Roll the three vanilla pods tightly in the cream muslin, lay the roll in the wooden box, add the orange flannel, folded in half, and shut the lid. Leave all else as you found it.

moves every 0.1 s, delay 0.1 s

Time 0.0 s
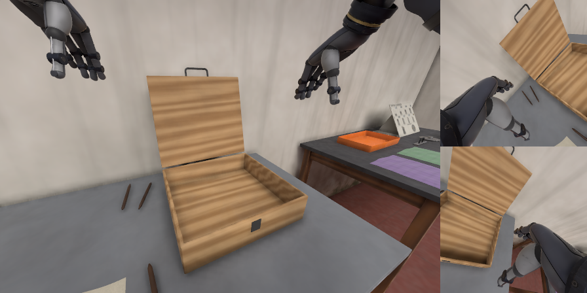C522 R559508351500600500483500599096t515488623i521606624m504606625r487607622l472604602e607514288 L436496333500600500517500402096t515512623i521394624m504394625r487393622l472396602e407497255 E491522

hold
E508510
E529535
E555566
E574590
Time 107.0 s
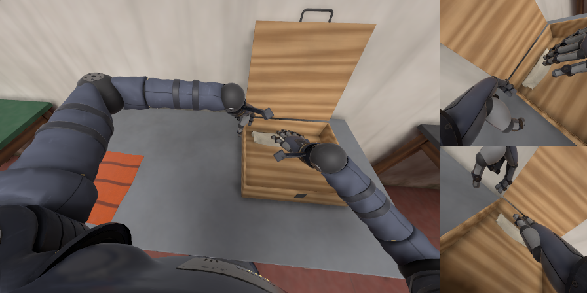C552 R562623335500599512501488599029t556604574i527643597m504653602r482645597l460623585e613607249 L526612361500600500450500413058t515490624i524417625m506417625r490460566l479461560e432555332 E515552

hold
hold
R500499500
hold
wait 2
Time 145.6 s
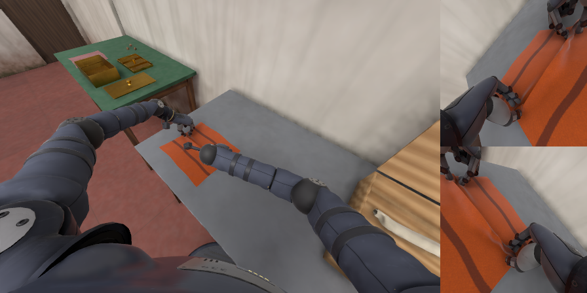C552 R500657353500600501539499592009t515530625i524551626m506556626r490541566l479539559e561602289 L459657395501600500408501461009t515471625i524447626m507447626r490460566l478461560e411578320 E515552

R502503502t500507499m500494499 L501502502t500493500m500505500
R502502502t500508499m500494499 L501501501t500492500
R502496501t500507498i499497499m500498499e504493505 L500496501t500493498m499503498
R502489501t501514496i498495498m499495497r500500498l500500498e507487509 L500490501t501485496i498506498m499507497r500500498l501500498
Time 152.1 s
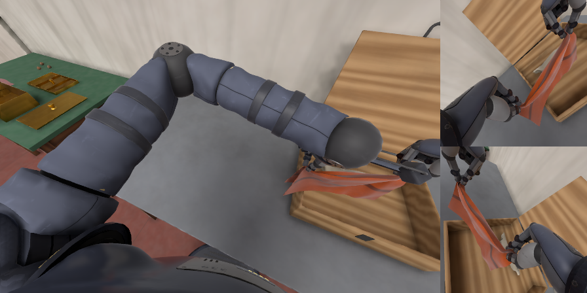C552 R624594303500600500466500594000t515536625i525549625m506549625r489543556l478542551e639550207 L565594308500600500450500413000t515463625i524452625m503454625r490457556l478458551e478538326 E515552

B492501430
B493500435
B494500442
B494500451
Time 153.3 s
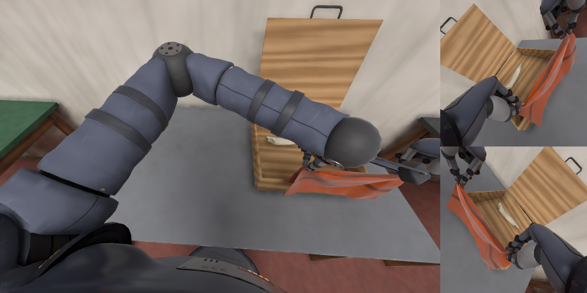C552 R623594303500600500465500594000t515536625i525549625m506549625r489543556l478542551e638551203 L564594308500600500450500413000t515463625i524452625m503454625r490457556l478458551e481538326 E515552

hold
hold
hold
hold
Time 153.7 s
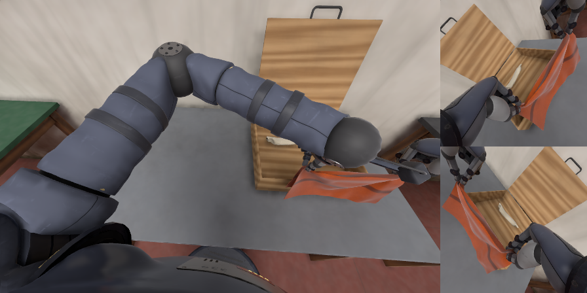C552 R623594303500600500465500594000t515536625i525549625m506549625r489543556l478542551e638551203 L564594308500600500450500413000t515463625i524452625m503454625r490457556l478458551e481538326 E515552

hold
hold
hold
hold
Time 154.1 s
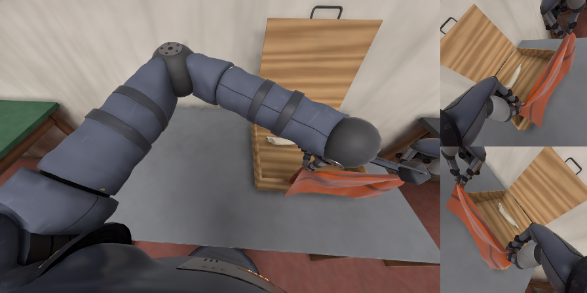C552 R623594303500600500466500594000t515536625i525549625m506549625r489543556l478542551e638551203 L564594308500600500450500413000t515463625i524452625m503454625r490457556l478458551e481538326 E515552

hold
hold
hold
hold
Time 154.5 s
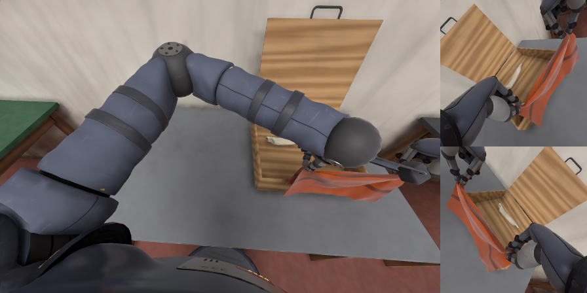C552 R623594303500600500466500594000t515536625i525549625m506549625r489543556l478542551e638551203 L564594308500600500450500413000t515463625i524452625m503454625r490457556l478458551e481538326 E515552

hold
hold
hold
hold
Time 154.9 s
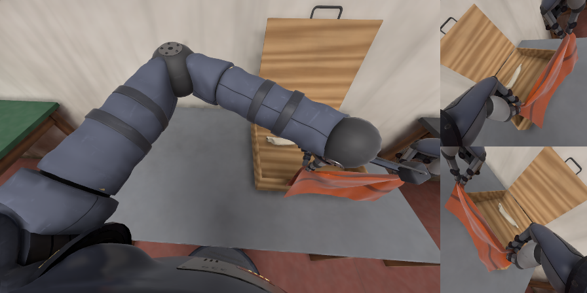C552 R623594303500600500466500594000t515536625i525549625m506549625r489543556l478542551e638551203 L564594308500600500450500413000t515463625i524452625m503454625r490457556l478458551e481538326 E515552

hold
hold
hold
hold
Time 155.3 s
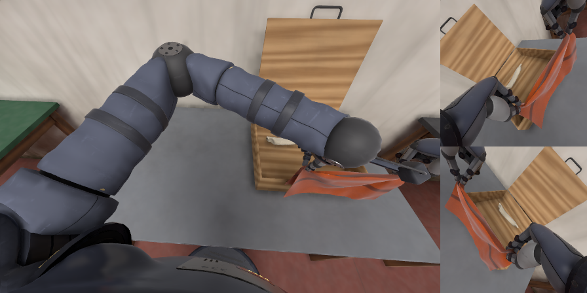C552 R623594303500600500466500594000t515536625i525549625m506549625r489543556l478542551e638551203 L564594308500600500450500413000t515463625i524452625m503454625r490457556l478458551e481538326 E515552

hold
hold
hold
hold
hold
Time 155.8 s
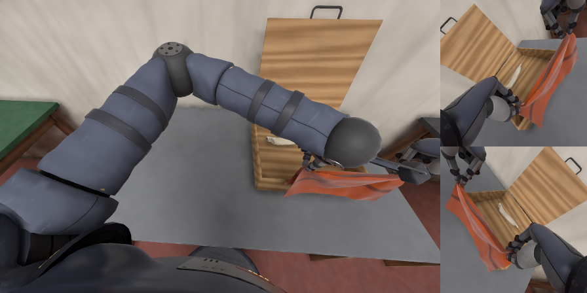C552 R623594303500600500466500594000t515536625i525549625m506549625r489543556l478542551e638551203 L564594308500600500450500413000t515463625i524452625m503454625r490457556l478458551e481538326 E515552

hold
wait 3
R498510508500499500500 L498510507500499500500e497511503
R496520517500498500500 L496521515500498500500e492526507
R496526525500498500500 L496527523500498500500e491534507
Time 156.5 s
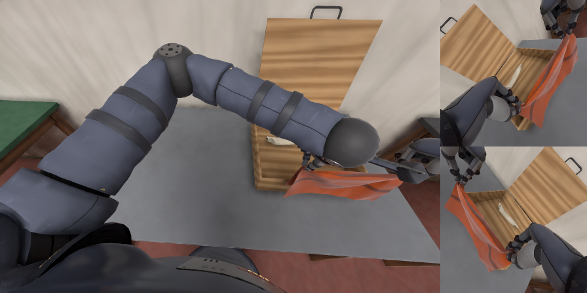C552 R623595305500600500465500594000t515536625i525549625m506549625r489543556l478542551e639551205 L564595310500600500451500413000t515463625i524452625m503454625r490457556l478458551e481540327 E515552

R497529529500498500500 L497530527500498500500e489535507
R498530530e503510516 L498530529e488529505
R499528530 L499528529e490519503
R500526531 L500527530
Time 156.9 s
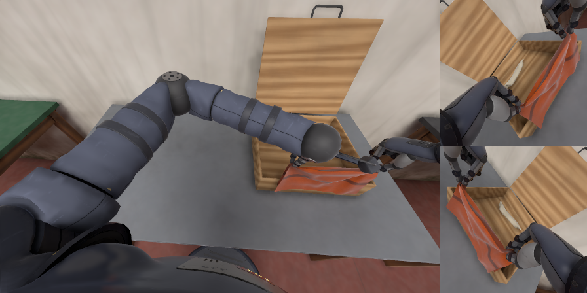C552 R622608316500600500462500593000t515536625i525549625m506549625r489543556l478542551e640555216 L563608320500600500453500412000t515463625i524452625m503454625r490457556l478458551e476555329 E515552

R501527531 L501527531
R502526532 L501526532
R501526531e495512533 L501526531
R501526529e494511530 L501526528
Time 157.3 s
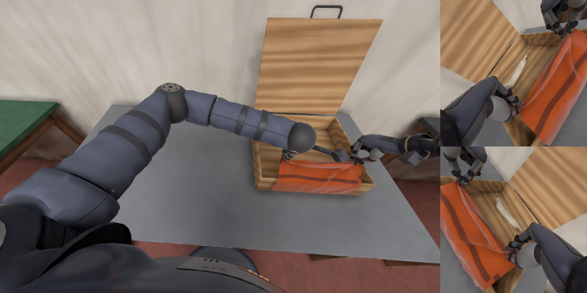C552 R622619331500600500462500593000t515536625i525549625m506549625r489543556l478542551e640562231 L563620334500600500453500412000t515463625i524452625m503454625r490457556l478458551e472561330 E515552

R502525527e493511529 L502525527
R502525527e491513528 L502525527
R501525527 L502525526
R501526527 L501525526
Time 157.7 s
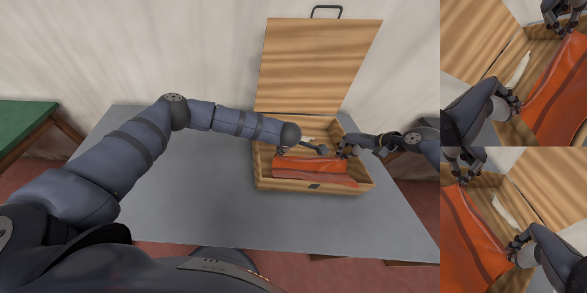C552 R623631344500600500462500593000t515536625i525549625m506549625r489543556l478542551e636567245 L564632347500600500453500412000t515463625i524452625m503454625r490457556l478458551e473567329 E515552

R501525527 L501525526
R501525526 L501525526
R501524526 L502524525
R501521521 L501520521e508517492
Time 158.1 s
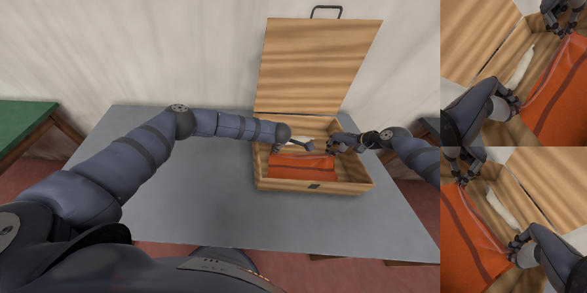C552 R623643356500600500462500593000t515536625i525549625m506549625r489543556l478542551e629575258 L564643359500600500453500412000t515463625i524452625m503454625r490457556l478458551e475573327 E515552

R501516516 L501515516e505519491
R501512512 L501511512e505517492
R500509510 L500509509e505511494
R500505506 L500506505
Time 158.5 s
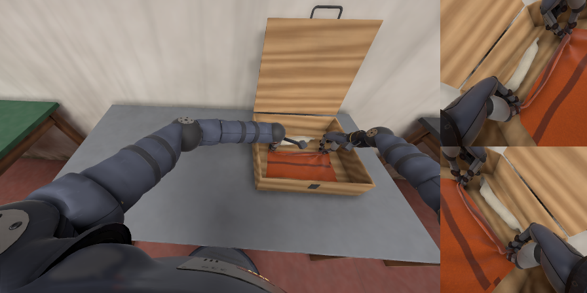C552 R624651363500600500462500593000t515536625i525549625m506549625r489543556l478542551e621580268 L565651367500600500453500412000t515463625i524452625m503454625r490457556l478458551e478581323 E515552

L500502502
hold
hold
R500500500t502520493m499493496 Lt502481493
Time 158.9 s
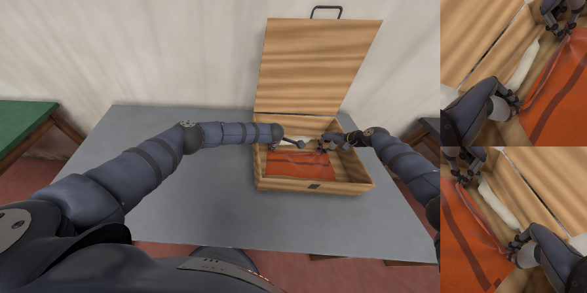C552 R624652365500600500462500593000t515536625i525549625m506549625r489543556l478542551e619581270 L565652368500600500453500412000t515463625i523453625m503454625r490457556l478458551e479582322 E515552

Rt501513495i498496498m500499498r500499502l500499501 Lt501488496i499502499m503501498r500501502l500501501
Rt501500498i501510501m500510500r500499504l501499503 Lt501501498i501490501m503489500r500501503l501502505
Rt500491499i500517500m500515500r501496507l501498507 Lt500510499i501482501m503480500r500502508l500501506
Rt500488500i501517500m500518501r500498508l501499505 Lt500512500i501481500m502480500r500501505l501502507
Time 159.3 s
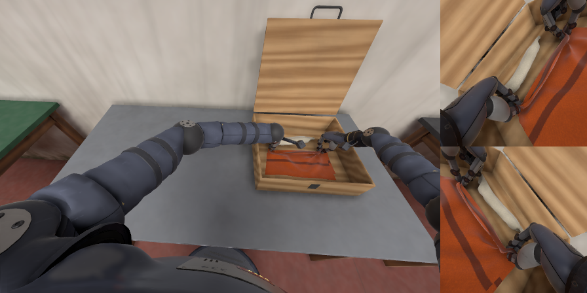C552 R624652365500600500463500593001t515538623i525553626m506553624r490542558l478541553e619581270 L565652368500600500453500412000t516462624i524448626m505448625r490458558l478460553e479582322 E515552

Rt500490501i499512499m500512500 Lt499511501i499486499
Rt500496501i499504500m500505501l500500502 Lt500504500i499494499m500495500r500500502
Rm500501500r500500502 Lt500501500i499499500
R500499500 L500498500m500501500r500500502
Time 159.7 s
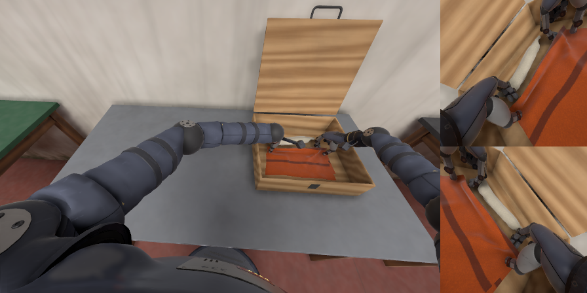C552 R624652365500600500463500593027t515526624i524568625m506568625r490540565l478540558e619581270 L565652368500600500453500412027t515474624i523432625m506432625r490460564l479461559e479582322 E515552

R500494500l500500501 L500491500r500500502
R500488500 L500482499
R500485499l500499501 L499474494
R500483498 L499468489
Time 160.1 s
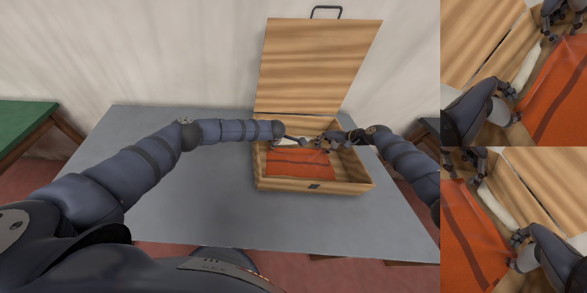C552 R624650365500600500462500593026t515526625i524567625m506568625r490540566l478540559e620580269 L565649368500600500453500412027t515474624i523432625m506432625r490460565l479461559e478581323 E515552

R500480494 L499459483e489479511
R500476490l501500500 L498451478
R499471486 L493448478
R499467483 L486449481500499500500
